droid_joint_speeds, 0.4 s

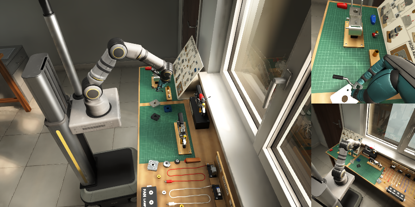R joints -7 34 -1 98 29 55 -51, 438 116 111, -54 -5 -84, 58 70 -42, 5, tips 13 26 105, 13 49 106, 5 38 53. Torso joints 527. Base. Camera 264 -956 998, 10 72 -68, 98 -19 -5

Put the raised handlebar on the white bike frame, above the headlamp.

[-0.15, -0.10, -0.48, -0.05, -0.36, 0.08, 1.11, 1.00, 0.000, 0.000, 0.000, 0.000, 0.000, 0.000, 0.000, 0.000, 0.000, 0.000, 0.000, 0.000, 0.000]
